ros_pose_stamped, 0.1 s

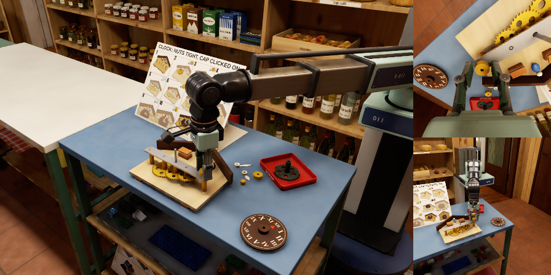R 759 -359 91, 0 0 -100, -53 -85 0, 35. Base. Camera 1303 66 621, -67 -52 -53, -61 79 0
pose: {position: {x: 0.7593, y: -0.3587, z: 0.0909}, orientation: {x: -0.962, y: 0.274, z: -0.001, w: 0.002}}
gripper: {position: 0.0354}
base: {forward: 0.0000, left: 0.0000, turn_left: 0.000}

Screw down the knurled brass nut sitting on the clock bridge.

pose: {position: {x: 0.7593, y: -0.3587, z: 0.0910}, orientation: {x: -0.999, y: -0.053, z: 0.000, w: 0.002}}
